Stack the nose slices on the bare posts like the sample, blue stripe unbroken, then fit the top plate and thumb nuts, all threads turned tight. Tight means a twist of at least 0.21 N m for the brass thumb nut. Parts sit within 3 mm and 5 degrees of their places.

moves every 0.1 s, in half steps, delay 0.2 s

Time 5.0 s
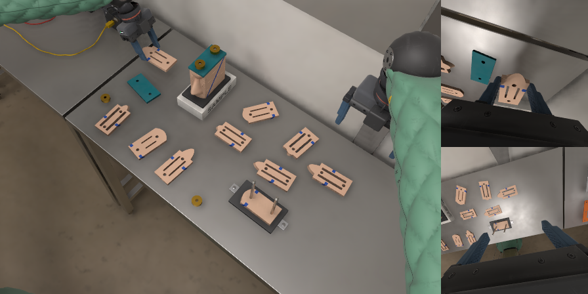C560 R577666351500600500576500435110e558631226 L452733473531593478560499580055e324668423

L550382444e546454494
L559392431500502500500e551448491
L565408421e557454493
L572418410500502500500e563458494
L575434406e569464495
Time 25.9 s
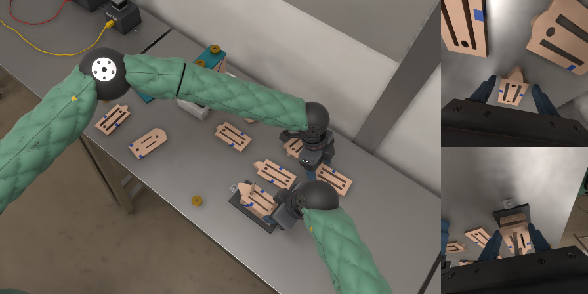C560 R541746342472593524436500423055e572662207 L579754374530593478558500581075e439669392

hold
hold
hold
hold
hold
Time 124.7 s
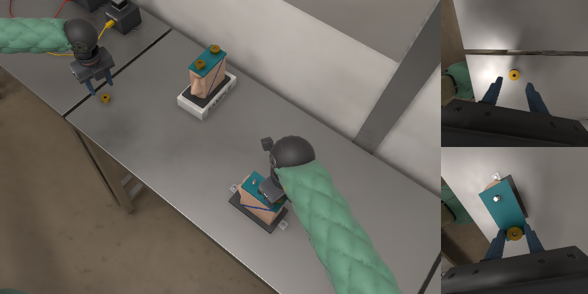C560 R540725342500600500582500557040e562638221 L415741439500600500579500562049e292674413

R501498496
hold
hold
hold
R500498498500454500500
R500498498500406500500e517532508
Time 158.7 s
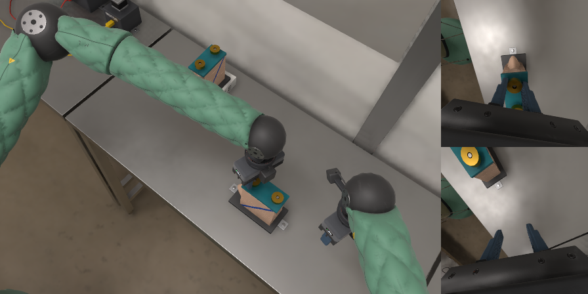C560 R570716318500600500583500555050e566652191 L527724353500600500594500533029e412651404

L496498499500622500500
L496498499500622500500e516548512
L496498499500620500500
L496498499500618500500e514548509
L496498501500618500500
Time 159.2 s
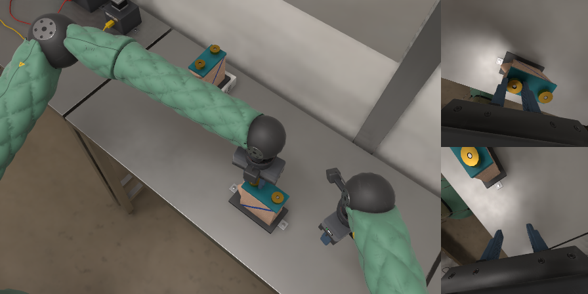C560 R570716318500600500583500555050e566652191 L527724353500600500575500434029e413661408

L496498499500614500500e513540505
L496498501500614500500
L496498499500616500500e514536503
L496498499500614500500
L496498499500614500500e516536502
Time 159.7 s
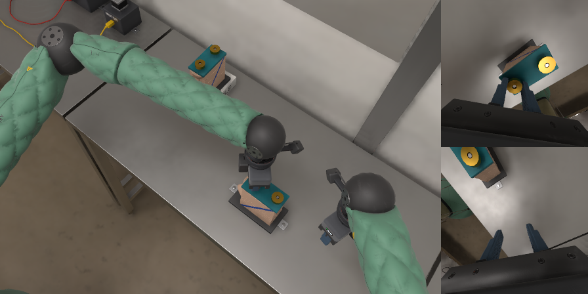C560 R570716318500600500583500555050e566652191 L527724353500600500481500402029e413669410

L496498499500614500500
L496498499500616500500e512528501
L496498499500614500500
L496498499500614500500
L496498499500614500500e515534499
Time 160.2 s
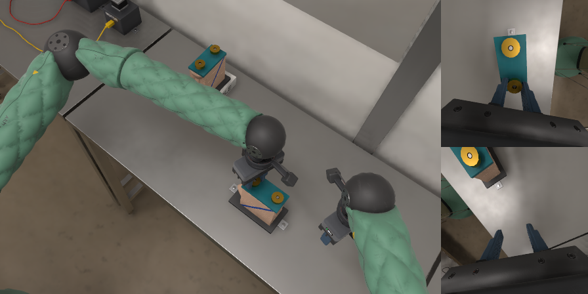C560 R570716318500600500583500555050e566652191 L527724353500600500406500465029e414676412

L496498499500614500500
L496498499500614500500e513528499
L496498499500612500500
L496498499500612500500e511524498
L496498499500614500500
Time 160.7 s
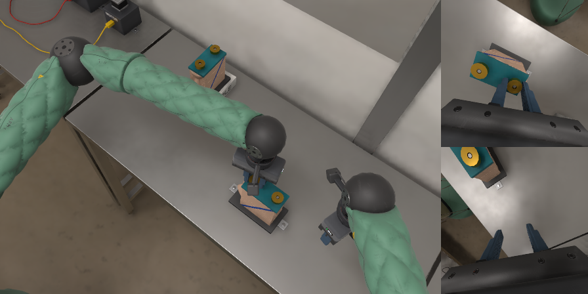C560 R570716318500600500583500555050e566652191 L527724353500600500421500562029e416682412

L496498499500614500500e509520498
L496498499500616500500
L496498499500610500512
L496498499500580500500e509518498
hold
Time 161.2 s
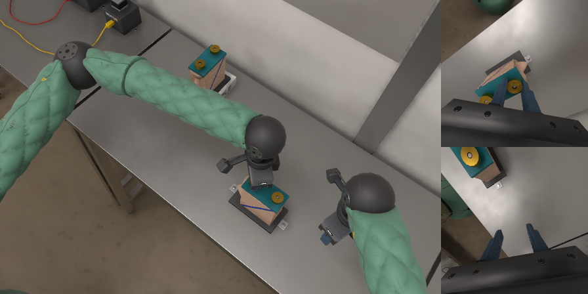C560 R570716318500600500583500555050e566652191 L527725353500600500511500599029e416686412

L496496499500508500500
hold
hold
L498498500500454500500
L498498500500408500500
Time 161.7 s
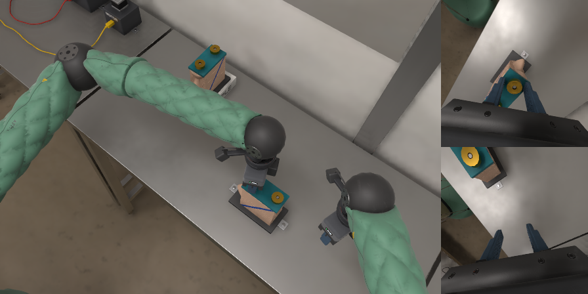C560 R570716318500600500583500555050e566652191 L527725353500600500526500597041e416686412

L496496499500388500500e503490497
L496496499500386498500
L498496502500384498500
L498498502500386500500e505488495
L498496502500384500500
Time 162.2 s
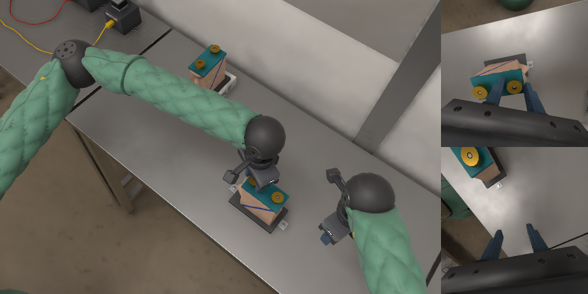C560 R570716318500600500583500555050e566652191 L527725353500600500439500579041e416683412

L496494499500388500500
L496498499500386500500e505490495
L496498499500388500500
L498496500500386500500e506482493
L498496500500388500500
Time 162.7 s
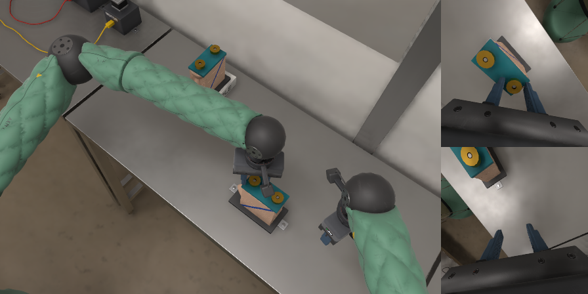C560 R570716318500600500583500555050e566652191 L527725353500600500401500489041e415678412

L496496499500388500500e506484493
L496496499500386500500
L498496500500386498500e504480493
L498498500500384500500
L496496499500386500500e506480491
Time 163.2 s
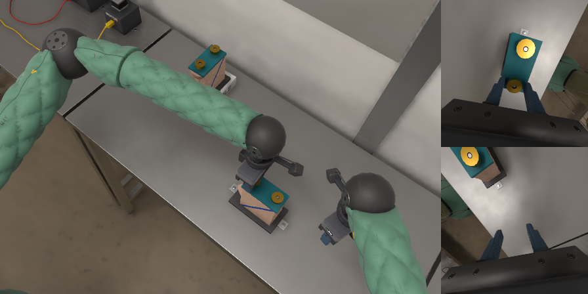C560 R570716318500600500583500555050e566652191 L527725353500600500457500410041e414671411

L496498499500388500500
L496496499500386498500e506482491
L498496500500384498500e507478489
L498496500498384500500
L498496500498382500500e507474487
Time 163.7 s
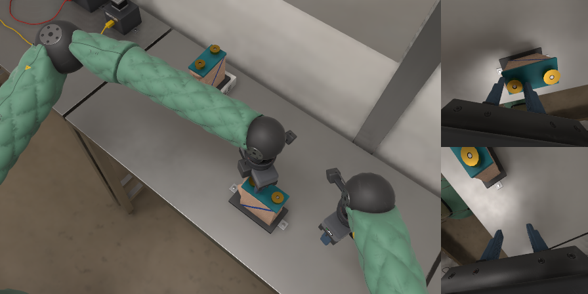C560 R570716318500600500583500555050e566652191 L527725353500600501554500416041e413664409

L496498499500382500500
L496496499500382500500e508470483
L496496499500382500500
L498496502500380498500e506466481
L498496500500380498500
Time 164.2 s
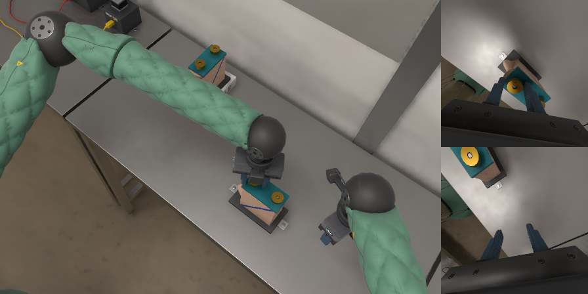C560 R570716318500600500583500555050e566652191 L527725353500600500600500507041e412655406

L496496499500384500460
L496496499500418500500
L498496502500464500500e510494490
hold
hold
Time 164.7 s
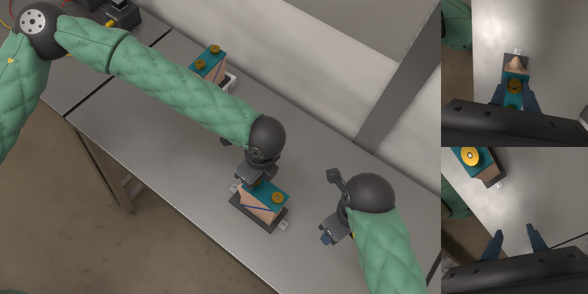C560 R570716318500600500583500555050e566652191 L527725353500600500566500576029e412647402

hold
L496496499500548500500
L496496499500596500500e512548517
L496496499500618500500
L496496499500620500500e515552516
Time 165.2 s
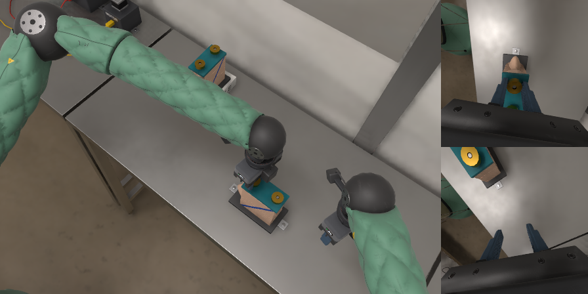C560 R570716318500600500583500555050e566652191 L527725353500600500586500551029e412650404

L496496499500620500500
L496496499500618500500e516548512
L496496499500620500500
L496496499500620500500e514544509
L496496499500618500500
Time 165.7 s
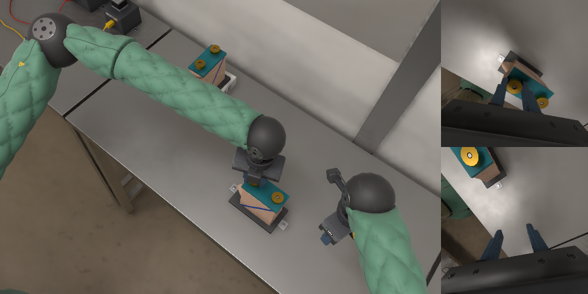C560 R570716318500600500583500555050e566652191 L527725353500600501586500449029e412661408

L496496499500618502500e515542506
L496496499500614502500e514536503
L496496499500616500500
L496496499500612500500e514536503
L496496501500616500500
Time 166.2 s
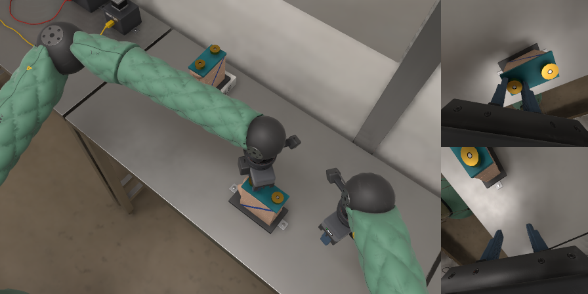C560 R570716318500600500583500555050e566652191 L527725353500600500500500400029e413669410

L496498501500614500500e514534501
L496498501500614500500
L496498501500612500500e512530501
L496498501500616500500
L496498501500616500500
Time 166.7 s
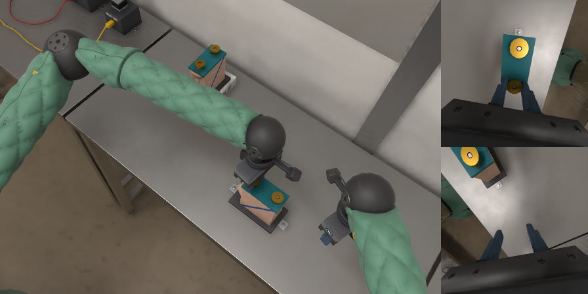C560 R570716318500600500583500555050e566652191 L527725353500600500415500448029e414676412

L496498501500614500500e513528499
L496498501500614500500
L496498501502614500500e513522497
L496498501502616500500
L496498501500612500500e513522497
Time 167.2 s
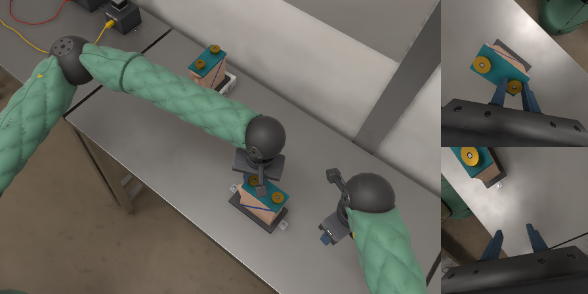C560 R570716318500600500583500555050e566652191 L527725353500600500411500546029e415681412

L496498501500614500500
L496498501500616500500
L496498501500616500500e513526497
L496498499500612500511
L496498499500576500500
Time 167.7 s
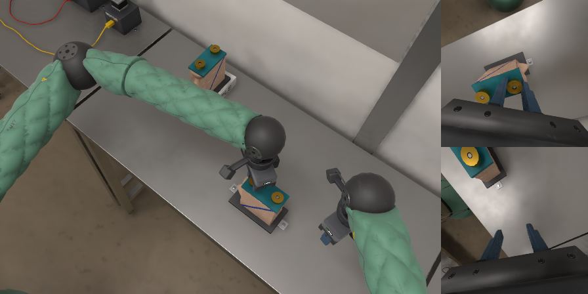C560 R570716318500600500583500555050e566652191 L527725353500600500493500600029e416686413

L496498499500536500500
L498496500
hold
hold
hold
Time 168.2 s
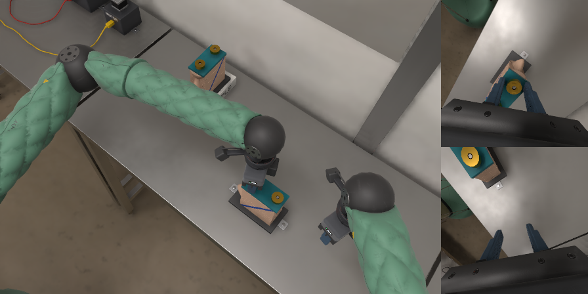C560 R570716318500600500583500555050e566652191 L527725354500600500527500596040e416688413

hold
L496498499500454500500e505496497
L496498499500408500500
L498496500500386500500e505488495
L498496500500386500500
L498494500500388498500e505488495
